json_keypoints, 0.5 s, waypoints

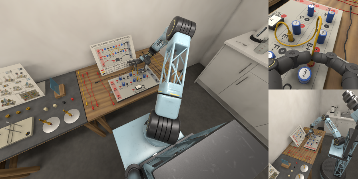R 642 -161 61, -28 82 -50, 93 36 7, 0, tips 0 -16 157, 30 126 156, 0 8 159, -30 125 157. Base. Camera 3 173 790, 51 -24 -83, -43 -90 0
{"arm": {"points": [675.8, -258.5, 121.7, 632.3, -164.4, 60.4, 651.1, -157.0, 61.7], "thumb": [0.0, -15.6, 157.2], "index": [30.3, 126.1, 155.7], "middle": [0.0, 7.9, 159.2], "ring": [-30.3, 124.5, 157.2]}, "base": [0.0, 0.0, 0.000]}

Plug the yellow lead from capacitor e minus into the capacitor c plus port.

{"arm": {"points": [681.1, -269.9, 131.6, 627.6, -179.6, 69.7, 666.6, -164.3, 72.5], "thumb": [0.0, -23.9, 158.2], "index": [30.3, 124.3, 156.5], "middle": [0.0, 20.2, 159.9], "ring": [-30.3, 125.5, 156.1]}}
